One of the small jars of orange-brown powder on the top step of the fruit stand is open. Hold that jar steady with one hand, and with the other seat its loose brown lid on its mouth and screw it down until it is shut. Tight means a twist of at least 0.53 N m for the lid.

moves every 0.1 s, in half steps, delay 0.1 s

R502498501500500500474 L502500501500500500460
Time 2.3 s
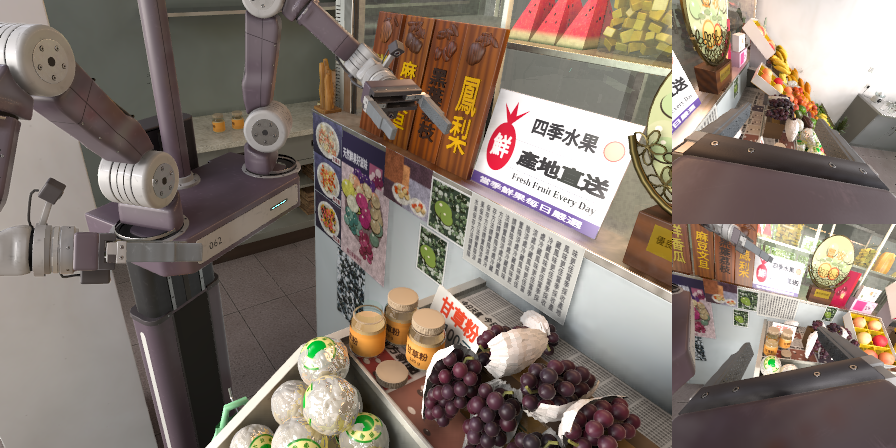C528 R447595405589524538545457422110e398529416 L540571474537530412409496460110e462515536

R507504504 L499504497503504499460
R515510507501500503500 L498512492509508496460
R528522511504502505500 L497526479517516492463
R543536518507504507500 L495542466527526487500
R556548524508504510500 L496554457534534484500
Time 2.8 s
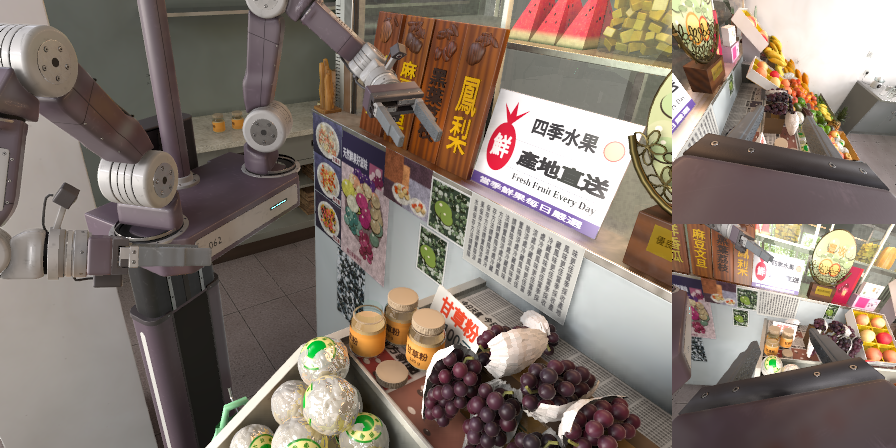C528 R452600407589525538545460420084e400529415 L539576469529540413404506471068e466516535

R561552527507504512500 L496560455536538480500
R563554528509504513500 L492564452537542479500
R562556530509504513500 L491564451537544479500
R562556530509506515500 L489564450536546478500
R560556532509506515500 L489568450534548477500
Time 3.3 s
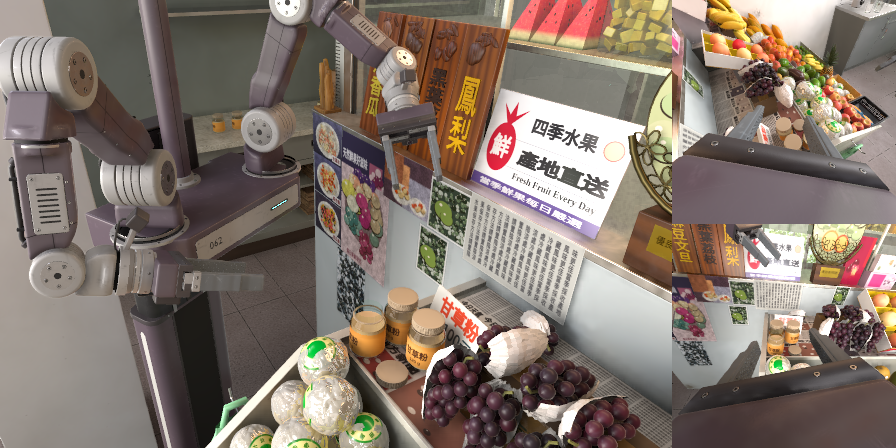C528 R470615415587532537546472416084e410533410 L537594455506565424405528517068e481519528

R559556533509506515500 L489570450532550476500
R559556533509506515500 L487572449532552476500
R559556533506508516500 L487572449532554476500
R558556535506508516500 L486574448531554477500
R556558536506508516500 L486576448531556477500
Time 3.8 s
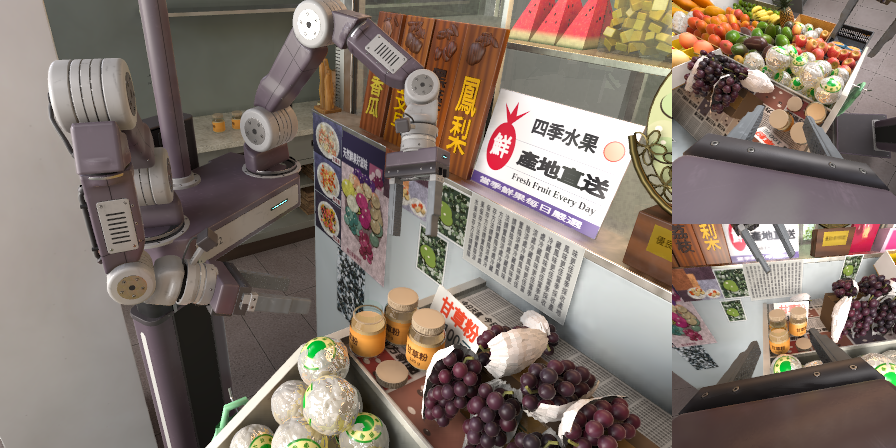C528 R486630423584541535544486411084e427539406 L534614440490586450435532568068e494530510

R556558536506508516500 L485578450530558476500
R556556536506508516500 L485578450530558476500
R554556537505510515500 L482578450530558476500
R552554538503510514500 L481578452530556476500
R547550535501508513500 L482574458527554477500
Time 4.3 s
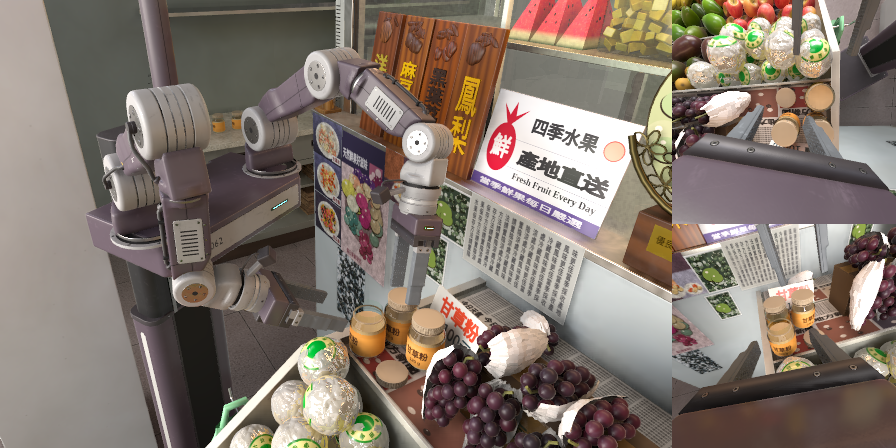C528 R502646433580551532538497408084e448548410 L529637426492598484488515598068e497553486

R537540528501508510500 L486558467521542482500
R525526521500506507500 L488538478513528487500
R513512513 L492520490505516492500
hold
hold
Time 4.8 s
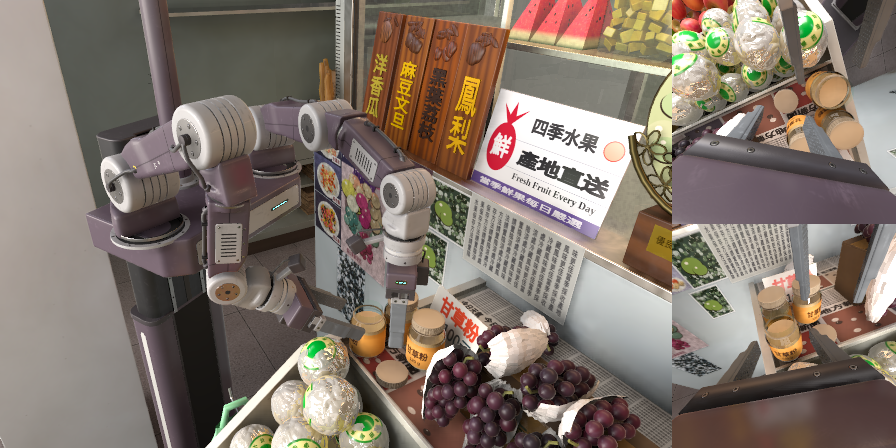C528 R508653437578555529535500406084e457552415 L527647420500600497514503599068e494568477

hold
hold
hold
hold
R501498503 L498496506
hold
